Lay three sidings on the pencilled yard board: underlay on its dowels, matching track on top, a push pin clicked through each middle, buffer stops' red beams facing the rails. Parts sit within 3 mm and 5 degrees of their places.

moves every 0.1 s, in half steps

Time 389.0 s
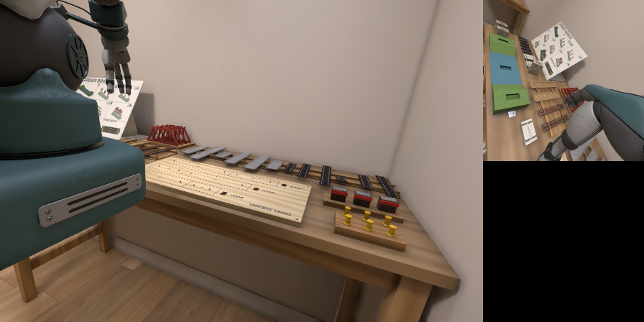C516 R414502410499600500479500598096t515488623i521606624m504606625e441409306

hold
R500494500
R500482500e500482500
R500464500e500464500
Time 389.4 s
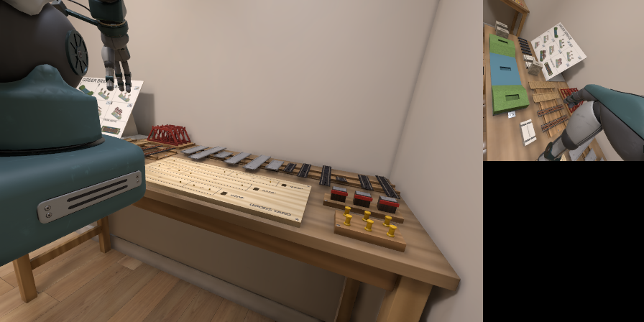C516 R414499410499600500479500598096t515488623i521606624m504606625e441408306

R500452500e501454498
R500448500e501456496
R500450500e500458497
R500456500e501458498
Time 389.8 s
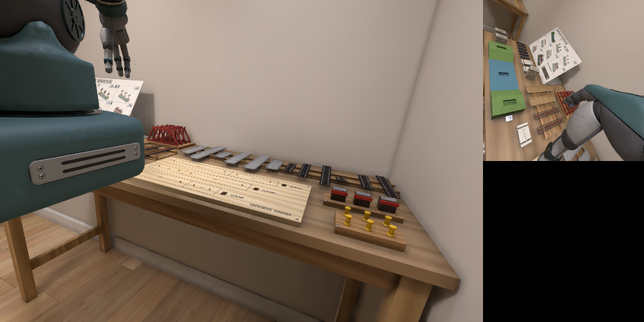C516 R414489410499600500479500598096t515488623i521606624m504606625e441399305

R500464500e500458503
R500476500e499460507
hold
hold
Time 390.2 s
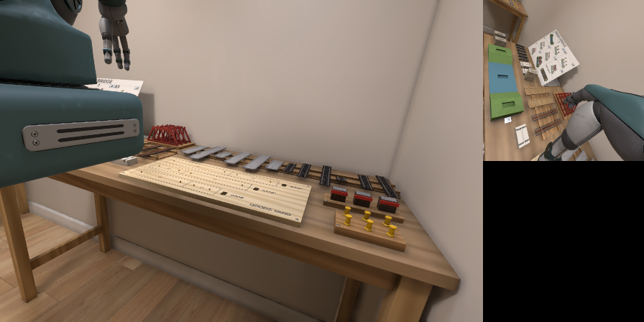C516 R414485410499600500479500598096t515488623i521606624m504606625e441391306

hold
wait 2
Rm500499500
Ri498500500m500488501
Ri496500500m500457488
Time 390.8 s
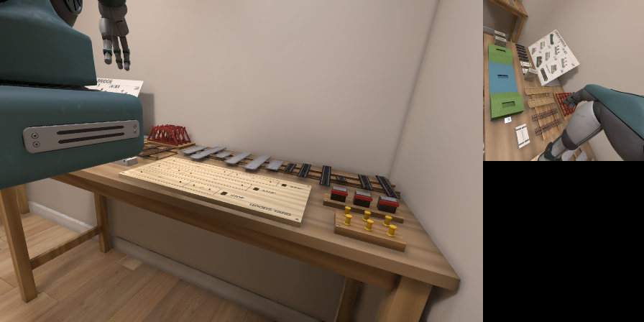C516 R414485410499600500479500598096t515488623i521606624m504604626e441392306

Ri495500500m501442464
Rm502455454
Ri498500500m502478464
hold
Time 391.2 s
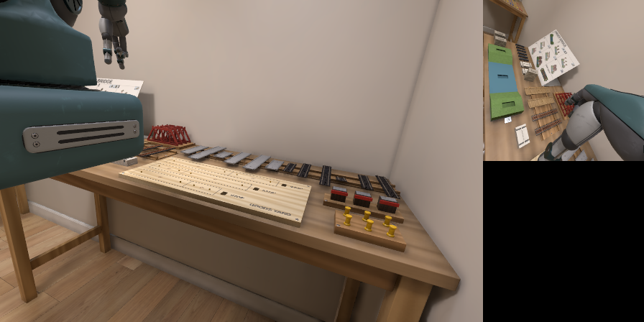C516 R414485410499600500479500598072t515488623i516604624m506546583e441392306

Rm500498493
Rm500500495
R510502504500504500500t500503501i499497501
R528508511500512503500t500511503i499489503m500499497
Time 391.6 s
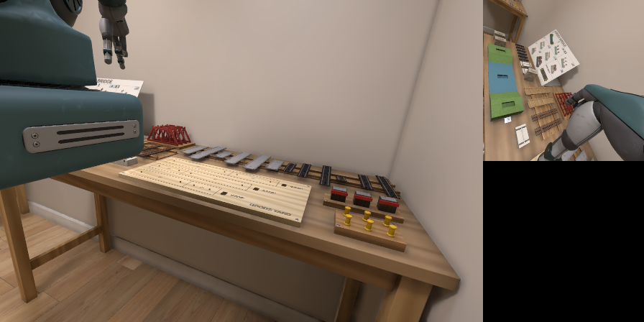C516 R415485411499600500480500598071t515488623i516605624m506544575e441392306

R551514521502522504500t500505502i500495502m500500499
R574520528502530504500t501527504i501474504m500500498
R593524531502536507500t500503501i500498501m500500501
R601526528502538507500t500521502i500480502m500500499
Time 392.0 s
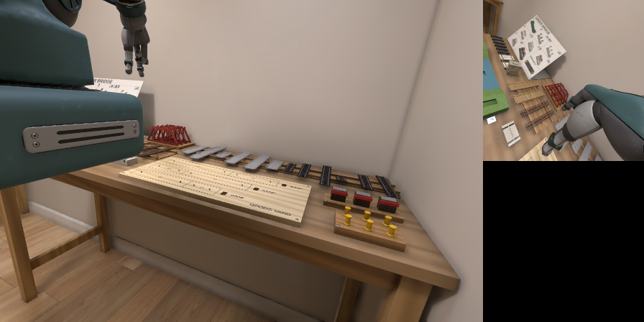C516 R428489416495600501500499600043t516506627i516584629m506544573e439391311

R606526522503538505500t499490497i499513497m500500501
R609526516503538505500
R611526513505538504500t500487497i500515497
R614526507505538504500t500497498
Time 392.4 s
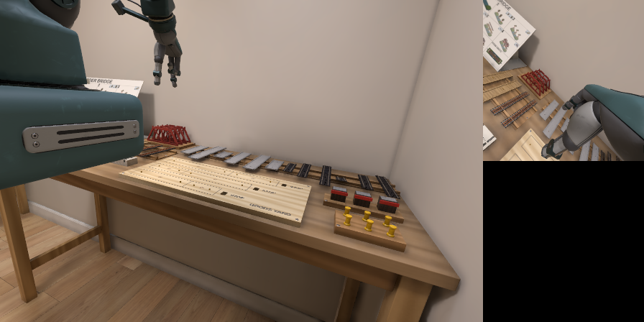C516 R448494420491599505527498596054t515498625i515592627m506544574e439391318

R615528500505538504500t500503500i500499498
R616526493505538504500t500504500i500500499
R615526487505538504500t500505500i500509498
R615526481506538505500
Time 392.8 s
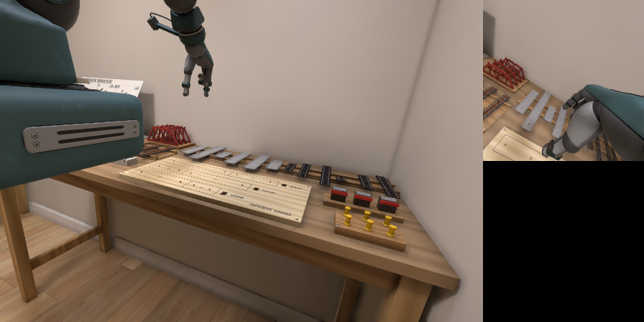C516 R470500419489599511551497586052t515502625i515594626m506544574e441391325

R613526474507538504500t500502500i500501500
R611526470506536502500t501519500i501475502m500500498
R610526463505536504500t500504500i500493500m500500501
R609526458506536502500t500503500i500498498m500500501
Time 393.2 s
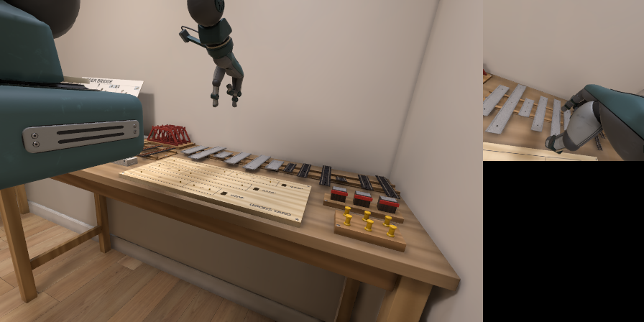C516 R491505414489598517572496569034t516514625i516583628m506544573e447393330

R604524448506536502500t499500499i499503497
R600526441506536502500i500494499
R594526433506536502500t500503500i500491500
R587526425507536501500t501511499i501488500m500500499
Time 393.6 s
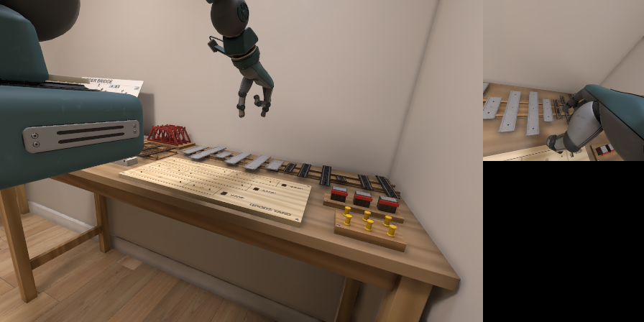C516 R510510404491597524587496549035t515514624i515583625m506544575e454394333

R583524418507536501500t500501500i500497500m500500499
R577524413507536501500t501515498i501485498
R572526409506536502500t499495501i499502500m500500501
R568526405507536501500m500500501
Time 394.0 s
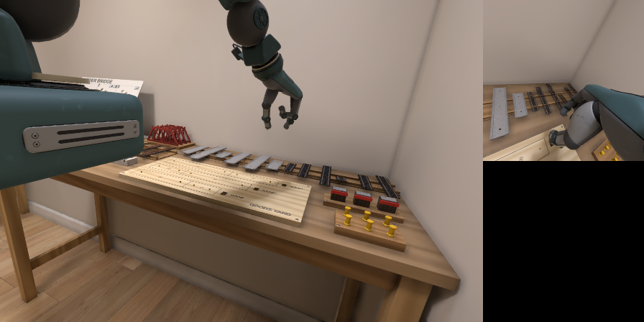C516 R526516388497595531597495525019t516523624i516571625m506544574e460395333

R562526403507536501500
R559526400507536501500t500496500
R553528397507536501500
R547526395508536499500i500501500
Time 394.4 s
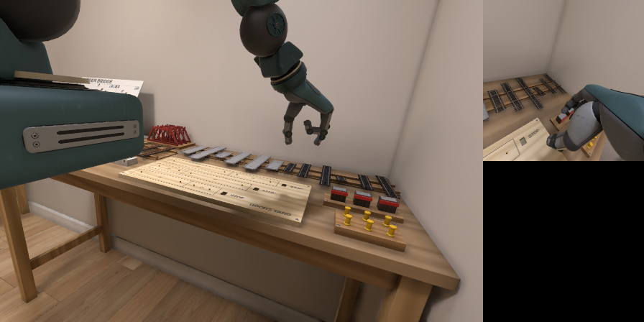C516 R537521370504593536600496499032t515514625i515579625m506544575e468397330

R541526393507536498500
R537526391507536498500
R531526389506536500500
R524526388507536498500
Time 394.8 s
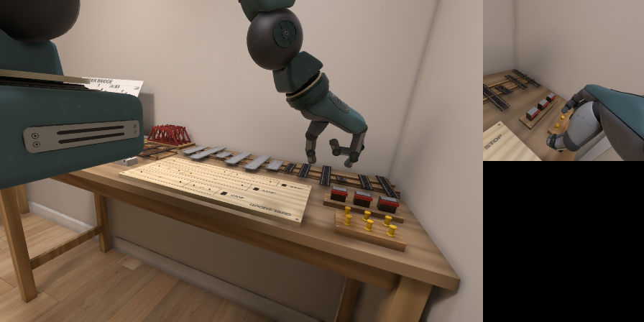C516 R545526349514591539597496474032t515514625i515579625m506544575e475400325

R520526387507536498500
R514528387507536498500
R510524394507534498500
R504520410504528498500
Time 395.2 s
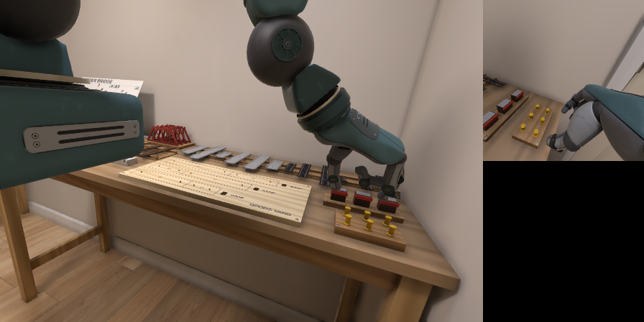C516 R549531328525589539587497451032t515514625i515579625m506544575e482403318

R499514438503520497500
R499506467501510498500
hold
hold
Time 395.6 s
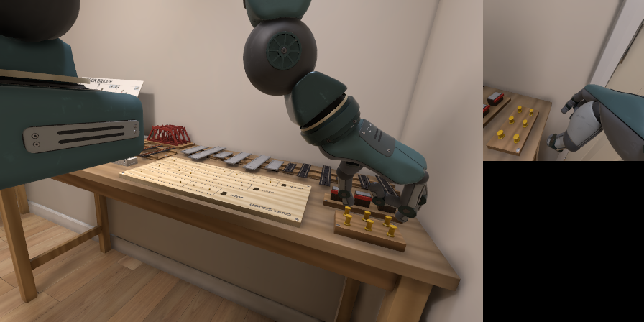C516 R549533320529588538582498443032t515514625i515579625m506544575e485404315

hold
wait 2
B500500502
B500500507
B500500514
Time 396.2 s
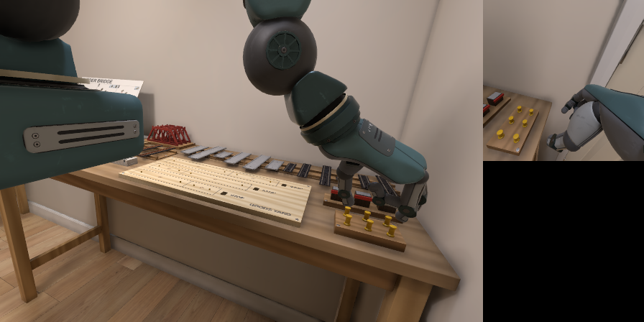C516 R549533320529588538583497444032t515514625i515579625m506544575e484404315

B500500521
B500500526
B500500532
B500500537
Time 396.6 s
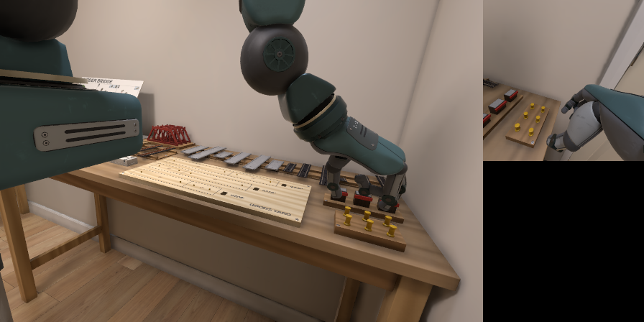C516 R547533329526588540586497450032t515514625i515579625m506544575e483404319

R499500501 B500500543
B500500547
B500500553
B500500557
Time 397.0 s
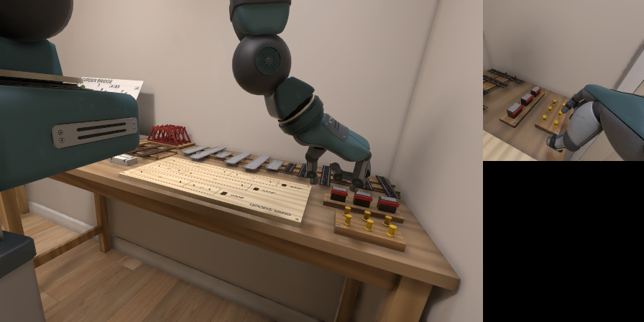C516 R543533344520588543592498462032t515514625i515579625m506544575e481404325

B500500562
B500500566
B500500571
B500500575
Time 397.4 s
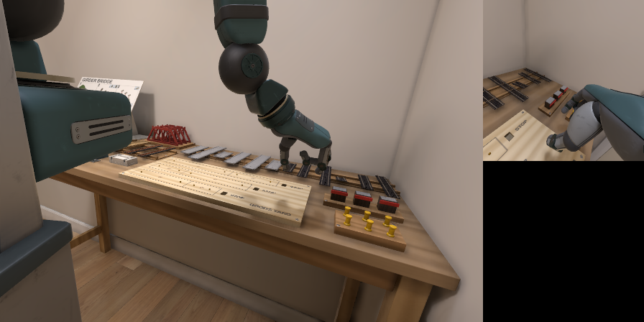C516 R533533364512588546598498480032t515514625i515579625m506544575e476404334

R499500503 B500500578
B500500580
B500500582
B500500585
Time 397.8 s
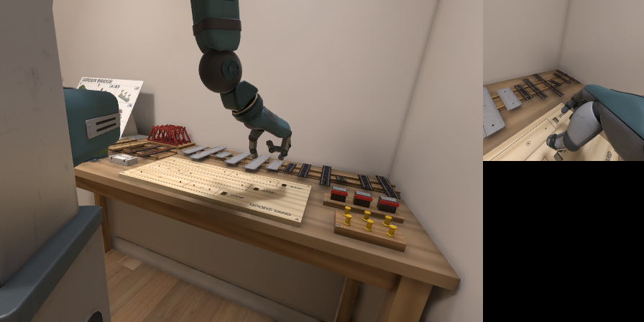C516 R517533385501588548600498503032t515514625i515579625m506544575e468404343

B500500587
B500500589
B500500590
B500500590
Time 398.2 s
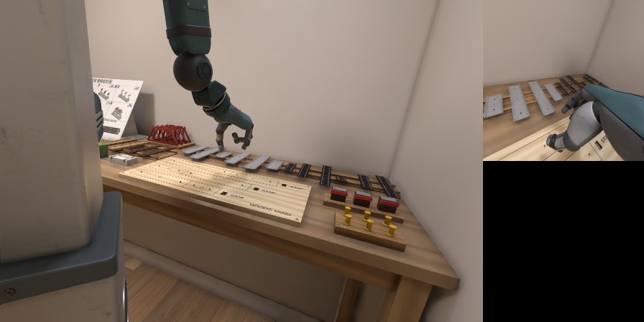C516 R493533404489588546596498528032t515514625i515579625m506544575e457404351

B500500590
B500500590
B500500590
B500500589
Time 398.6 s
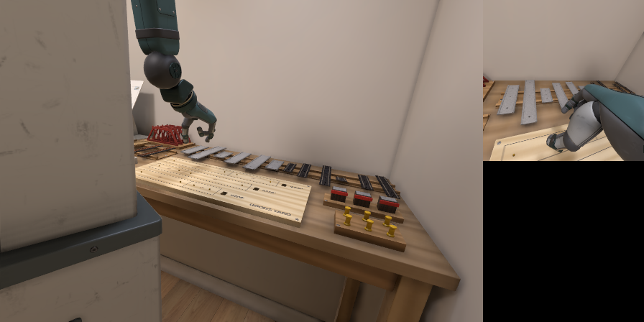C516 R465533416477588542586498552032t515514625i515579625m506544575e444404355

B500500588
B500500586
B500500584
B500500581
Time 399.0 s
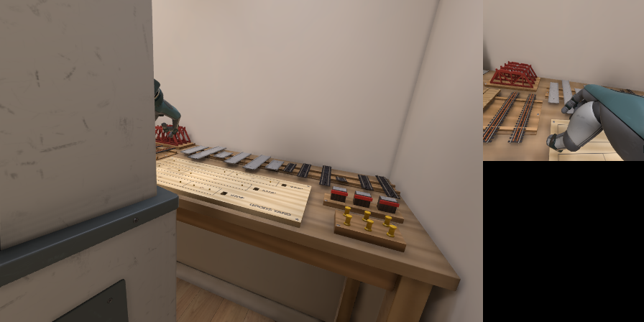C516 R437533420467588535570498571032t515514625i515579625m506544575e430404356

B500500578
R500500500 B500500575
B500500571
B500500567
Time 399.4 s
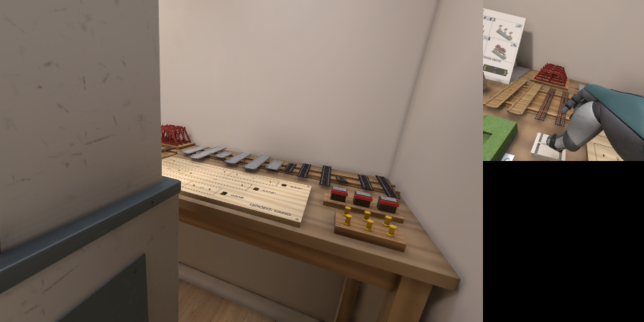C516 R411533418461588527553498585032t515514625i515579625m506544575e419404354

B500500563
B500500559
R500500500 B500500554
B500500548
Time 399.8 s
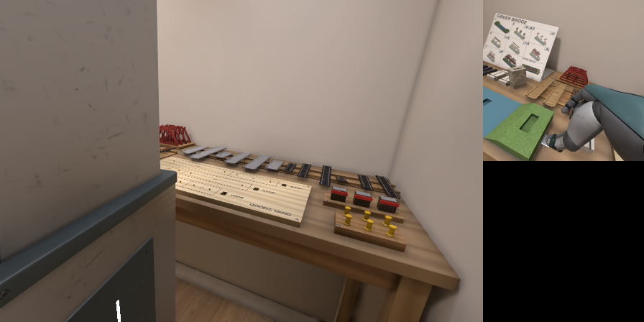C516 R392533413457588520538498593032t515514625i515579625m506544575e411404351

B500500543
B500500538
R500500500 B500500533
B500500527
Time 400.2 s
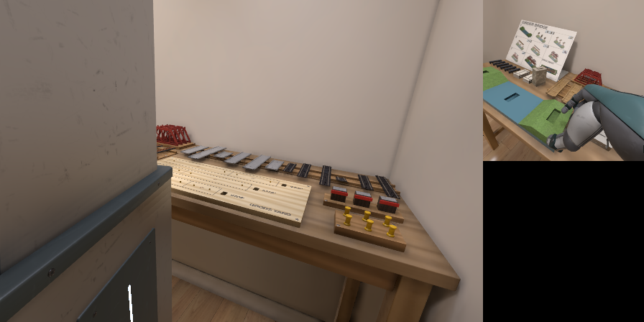C516 R380533408455588515527498596032t515514625i515579625m506544575e405405348

B500500521
B500500515
R501500502 B500500509
B501500502
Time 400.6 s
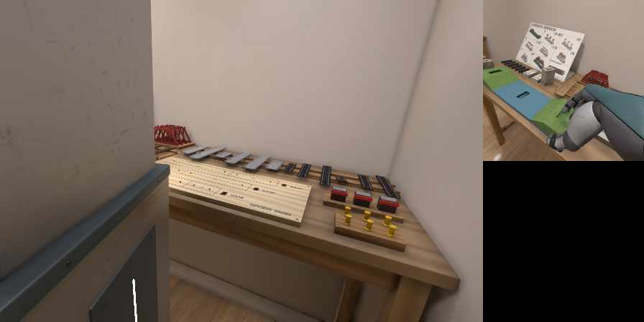C516 R375533405454588513522497597032t515514625i515579625m506544575e403405347

B503500496
B507500489
B512500481
B518500473
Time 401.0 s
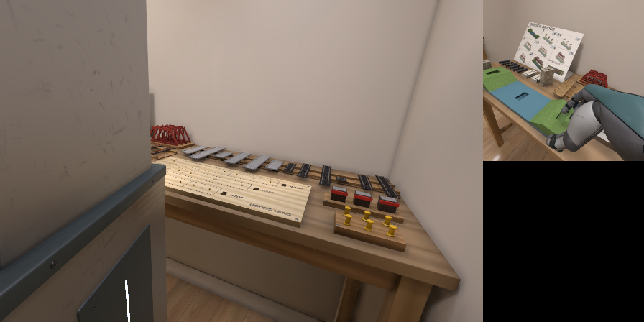C516 R375533407454588514525497597032t515514625i515579625m506544575e402405348

R500500500 B522499467
B527499461
B531499455
R500500500 B535498449
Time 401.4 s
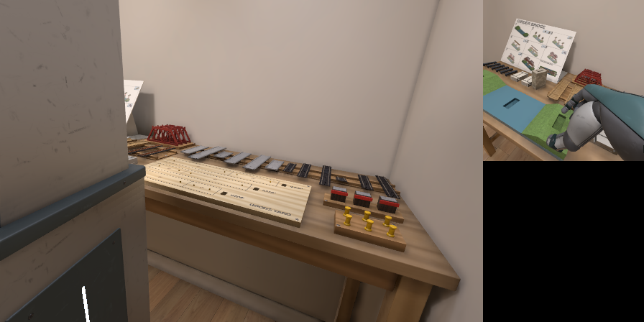C516 R376533413456588519535497594032t515514625i515579625m506544575e396405352

B539498442
B543497438
B547497435
R501500501 B550497429
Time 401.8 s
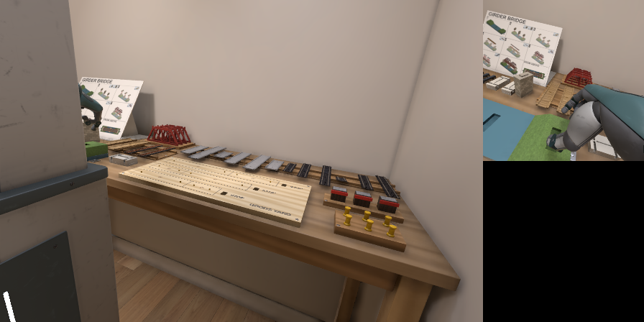C516 R379533423460588526551497586032t515514625i515579625m506544575e388404359

B552496426
R501500501500500500500 B554496421
B557496418
B558495417
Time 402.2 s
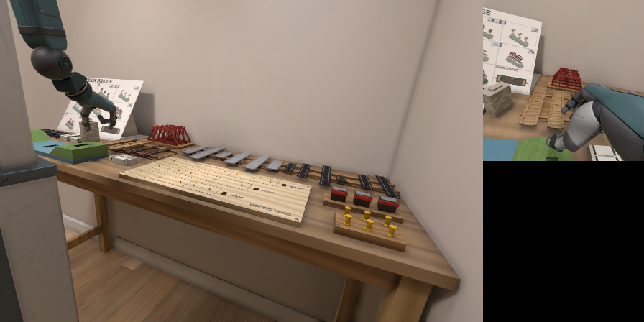C516 R385533435467588535569497572032t515514625i515579625m506544575e380404371

B560495413
B560495413
B561495413
B561495412
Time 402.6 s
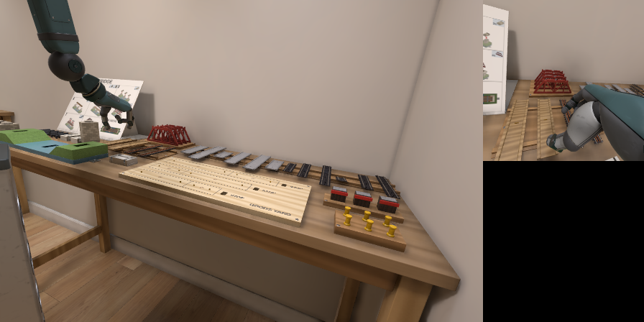C516 R395533446477588542585497552032t515514625i515579625m506544575e374404386

B561495413
B560495413
B560495414
B558495417
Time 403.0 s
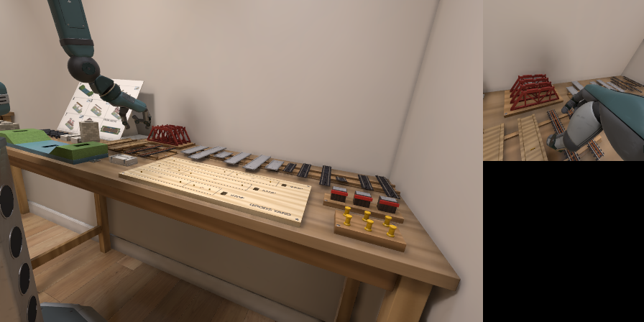C516 R408533455489588546596497529032t515514625i515579625m506544575e371404402

B556495420
B554495423
B551496428
B548496433
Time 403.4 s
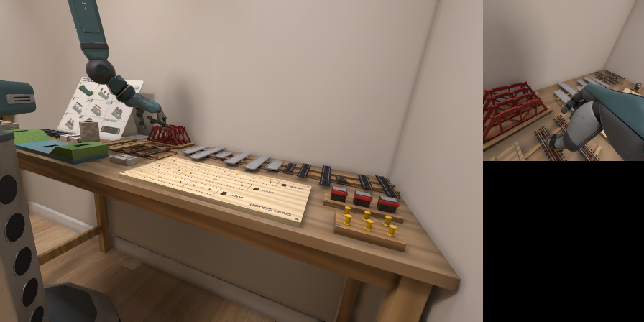C516 R420533460499588548600497506032t515514625i515579625m506544575e373404416

B545496437
B542497441
R500500500 B538497448
B534497453
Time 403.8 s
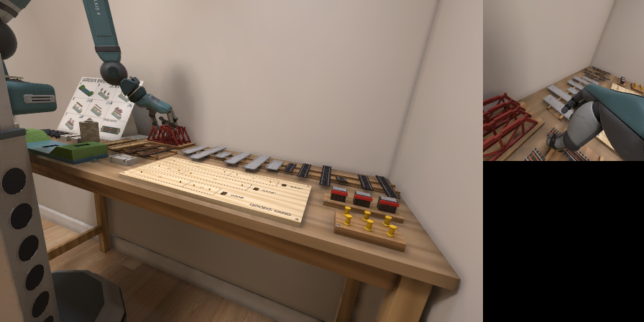C516 R431533462508588547599497488032t515514625i515579625m506544575e376404427

R500500500 B529498459
B525498468
B520498475
B516499481
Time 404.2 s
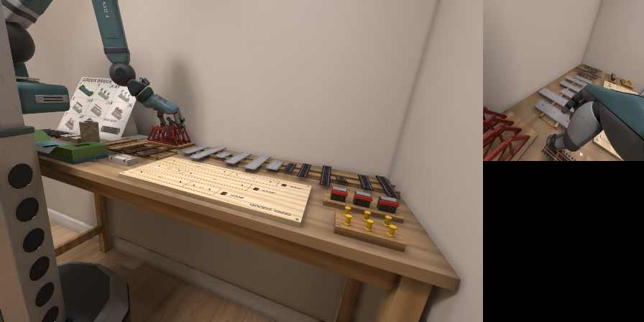C516 R438533462513588546597497477032t515514625i515579625m506544575e380404433

B511499488
R498500501 B506499492
R498500501
hold
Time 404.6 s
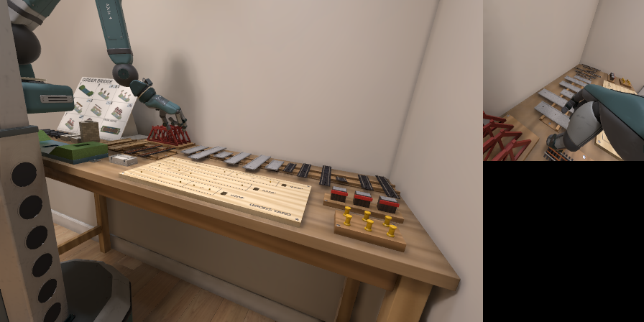C516 R439533463514588546597497475032t515514625i515579625m506544575e380405436

hold
hold
hold
hold
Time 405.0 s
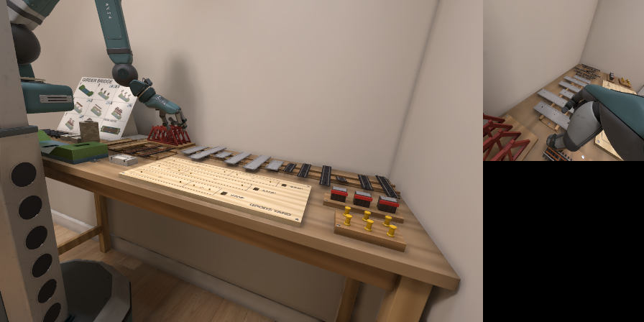C516 R439533462514588546597497475032t515514625i515579625m506544575e380404435

hold
hold
R519512492503506501500 B500500500
R536526483507512501500
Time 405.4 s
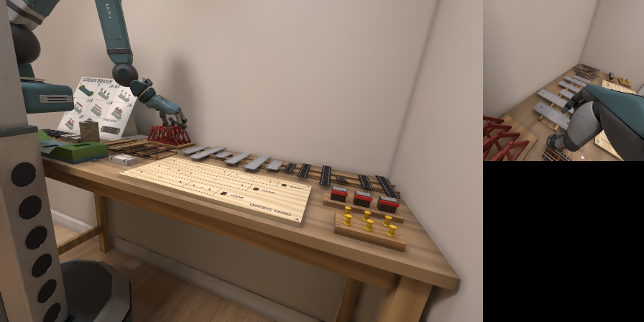C516 R440534461515588546596498474032t515514625i515579625m506544575e382405435

R548532476507516501500
R547532474507516501500
R539526476506514499500
R530520479506512499500
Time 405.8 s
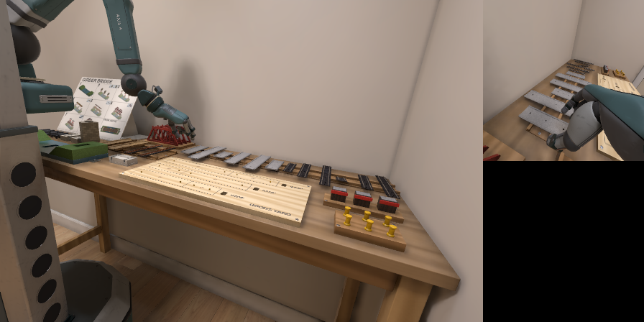C516 R450540457519585549593500463032t515514625i515579625m506544575e391412435

R518512488
hold
hold
hold
hold
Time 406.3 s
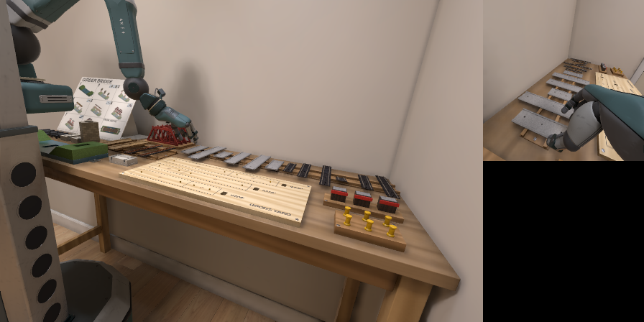C516 R452542456521584549592500461032t515514625i515579625m506544575e393414434

hold
hold
R510510518505500497500
R519522535510500493500
R522530540511500492500
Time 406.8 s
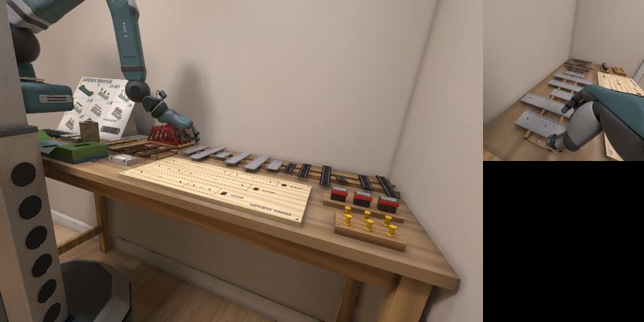C516 R454544459523582552592499461032t515514625i515579625m506544575e396417436

R519528535511500492500
R512528526509500495500
R506530515505500497500
R504526507
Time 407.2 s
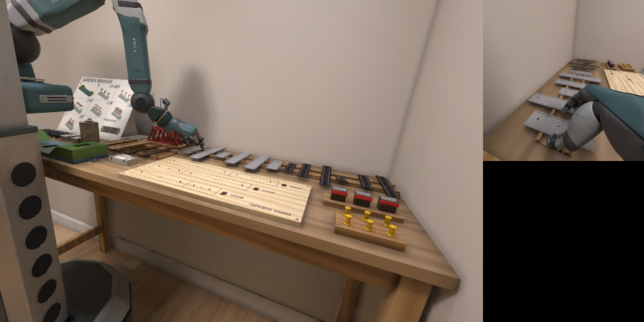C516 R457550465526578557592498460032t515514625i515579625m506544575e402424440

R501518502
R500512500
R499508498
R500504500
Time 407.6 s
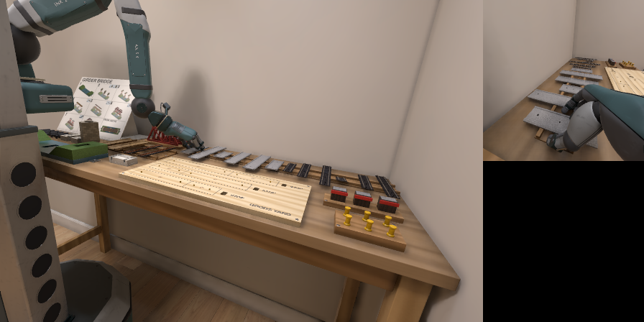C516 R457553465526578557592498460032t515514625i515579625m506544575e404427441

hold
Rt500505500i500495500
hold
Rt500505500i500495500
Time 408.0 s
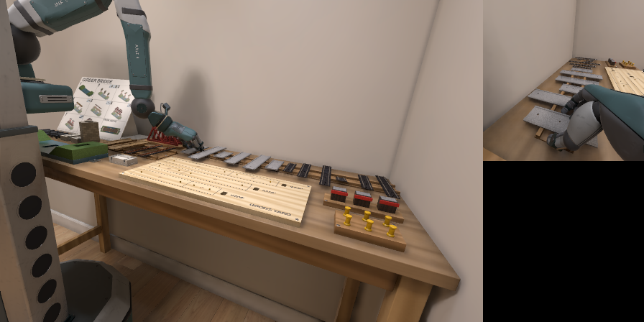C516 R457553465526578557592498460029t515516625i515576626m506544575e404427441

Rt500500499i500494500
Ri500494500
Ri500494500
Ri500494500
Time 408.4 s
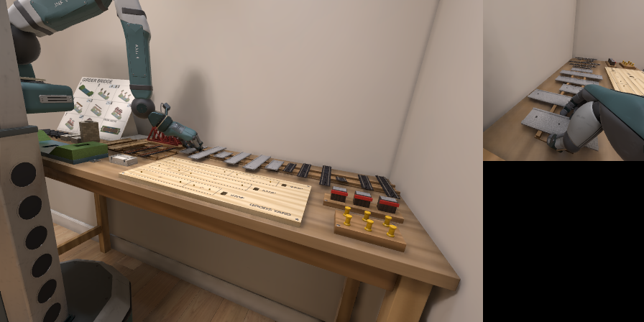C516 R457553465526578557592498460027t515515624i515570626m506544575e404427441

Ri500494500
Rt500505500i500496499m500500499
Rt501508500i501495498m500500497
Rt501509500
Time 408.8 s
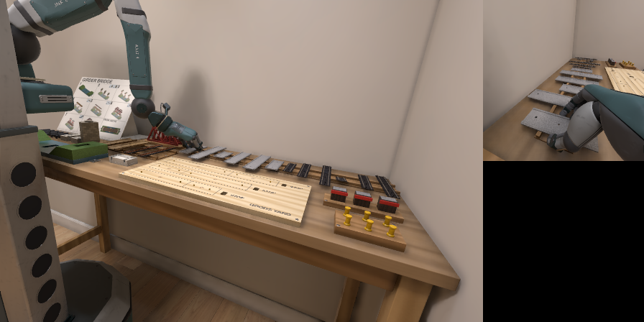C516 R457553465526578557592498460026t515515624i515568625m506544573e404427441

Rt501509500i501494499m500500497
Rm500500497
Rm500500497
hold
R500498500m500500497
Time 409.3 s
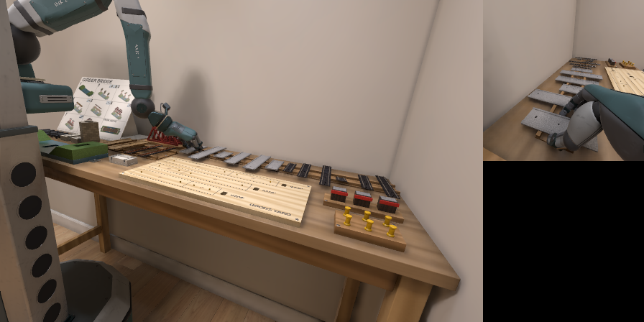C516 R457553465526578557592498460025t515516625i515569626m506544569e404427441

R500486500
R502472499
R506452499496498500500m500501498
R513440500491494500500
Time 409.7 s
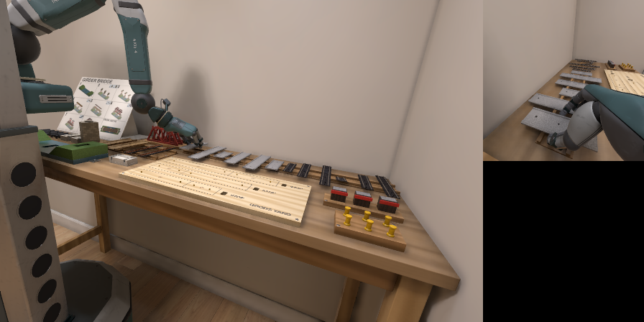C516 R458547465526578556592498461025t515516625i515569626m506544566e400422440

R528444501483488498500
R542456502476482497500
R549466503472480499500
R551470502472480499500
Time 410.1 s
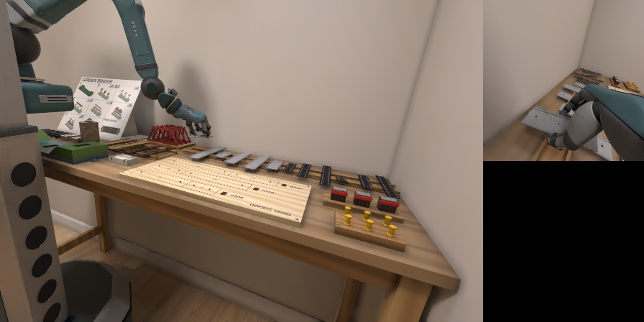C516 R465538465521586546596491472026t515516625i515569626m506545565e394415437

R548472501471478497500
R547472499471478497500
R549474498473478496500
R549474498474478498500
